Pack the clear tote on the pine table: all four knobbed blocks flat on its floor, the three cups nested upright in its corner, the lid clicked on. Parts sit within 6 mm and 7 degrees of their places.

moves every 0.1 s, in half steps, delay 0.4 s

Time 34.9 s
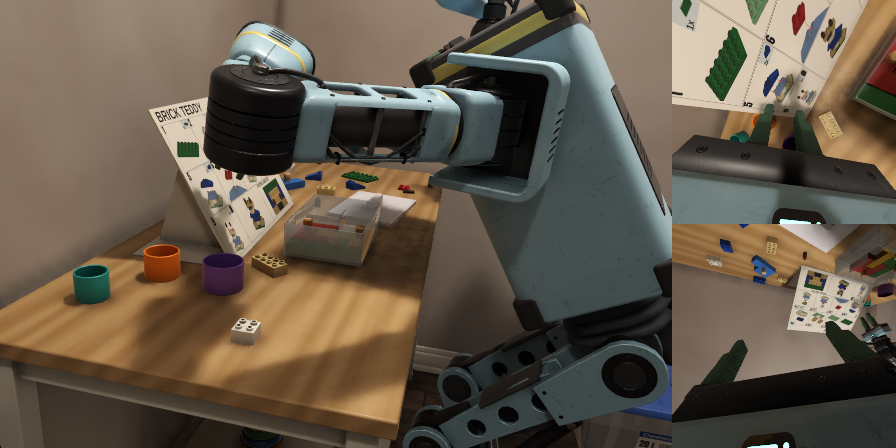C518 R556517601414551494522526406110e640555620 L459556483461589525591540501028e481520393

Re473514504
R498500501500500500460e471512505
R490506507489498496460e481510503
R474516519472498494460
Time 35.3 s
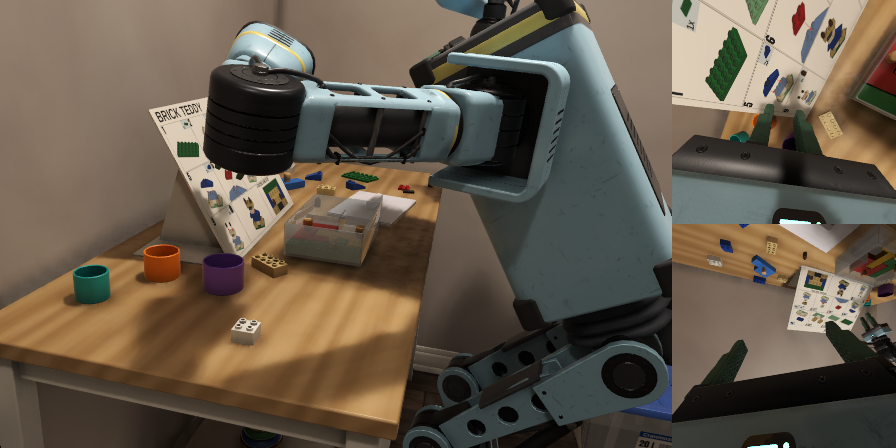C518 R556517601414551494522526406110e640555620 L459556483461589525591540501028e481520393

R450530529455496486460
R425548534438494479461
R417554527441494475500
R425550515453494476500
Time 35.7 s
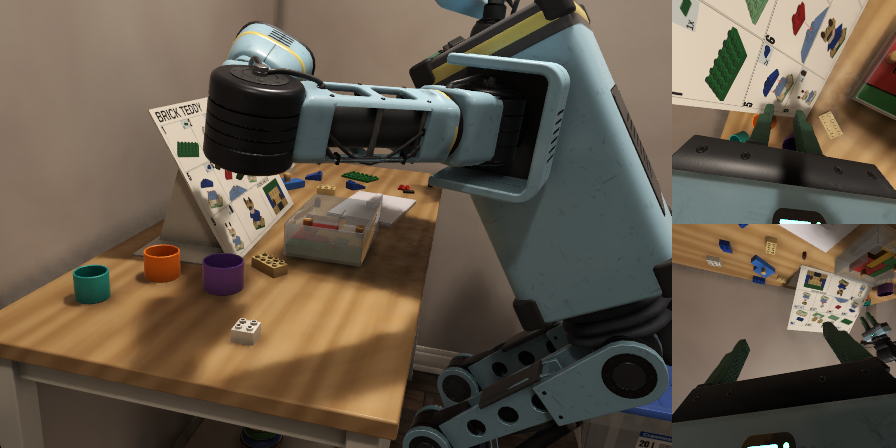C518 R555518601415552492523523405096e635558621 L459556483461589525591540501028e481520393

R432544507463496478500
R436542500468496480500
R439542494474496479500
R440542491479498479500
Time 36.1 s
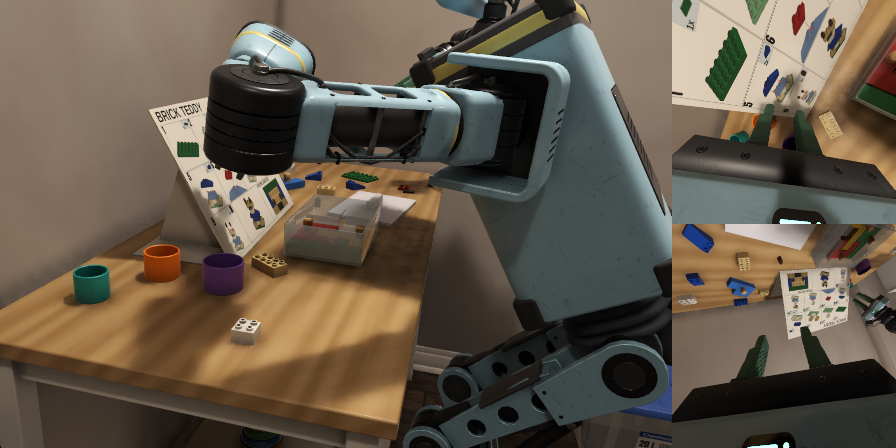C518 R541527608423555467527481406043e634554622 L459556483461589525591540501028e481520393

R433546486477498476500
R420556477478496469500
R411566468481498460500
R410574462485500456500
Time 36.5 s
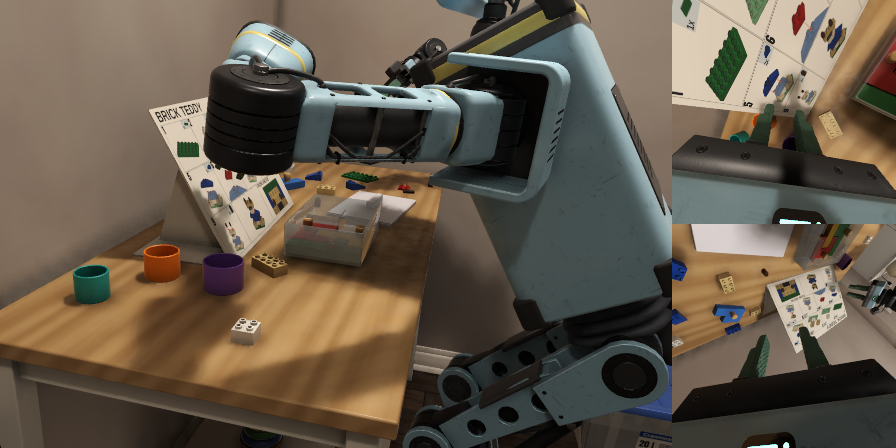C518 R528536609433557452525456414043e627548627 L459556483461589525591541501028e481520393

R413576458491502455500
R416580461499506452500
R418584469510512448500
R421588485524518444500
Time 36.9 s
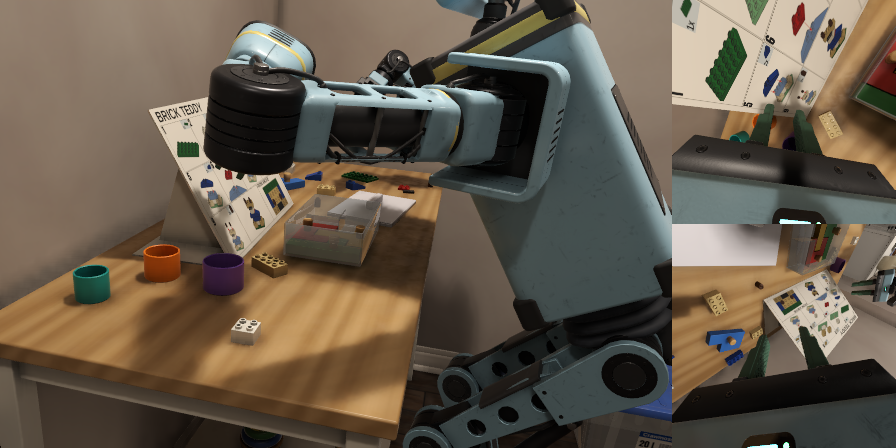C518 R510550604450561439512435425043e604553626 L459556483461589525591541501028e481520393

R428584508538526446500
R438566542550536451500
R449538569557540461500
R462506586558538474500
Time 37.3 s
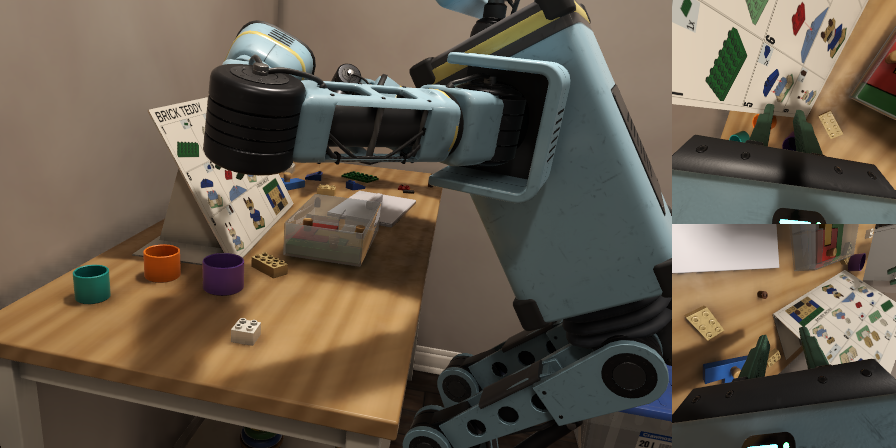C518 R491568595473575439484434426043e578553619 L459556483461589525591541501028e481520393

R474488584550532484500
R484482563535522494500
R493484539521514498500
R496492520
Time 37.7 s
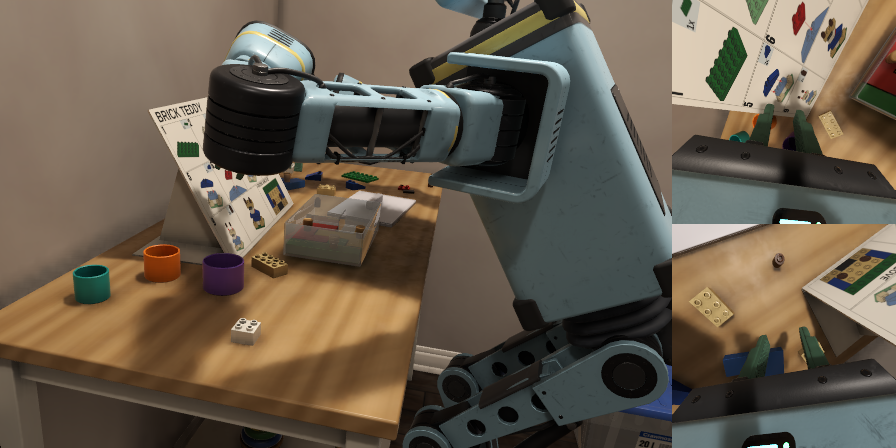C518 R478582602495596471447473419043e556542609 L459556483461589525591540501028e481520393

hold
hold
R504518503
R505538506502500499500
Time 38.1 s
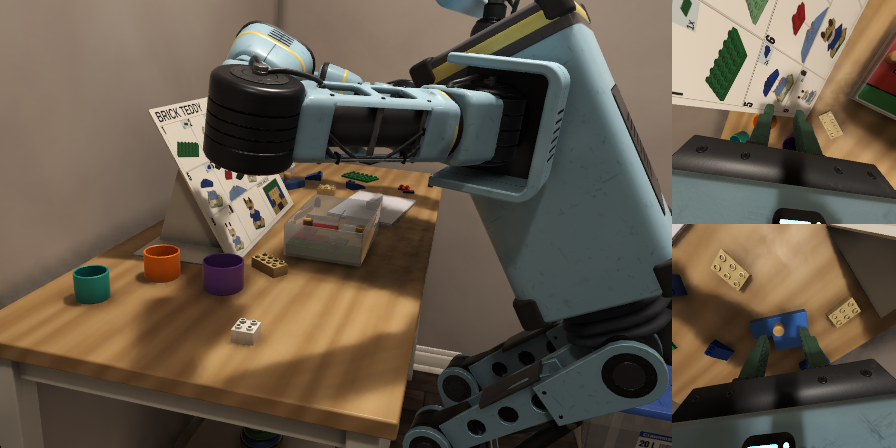C518 R474579616500600499432499426043e549534604 L459556483461589525591540501028e481520393

R505552506
R502554504
R502546504
R500534500
